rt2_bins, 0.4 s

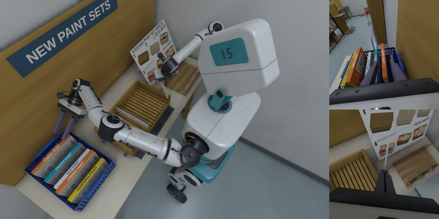R 471 -107 181, 38 -21 -90, -47 -88 0, 3. L 585 506 222, -13 81 -57, 99 15 0, 45. Base. Camera 9 481 1057, 30 -43 -85, -77 -64 5

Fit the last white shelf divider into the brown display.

0 129 183 128 128 128 184 255 128 128 128 128 128 128 166 128 128 128
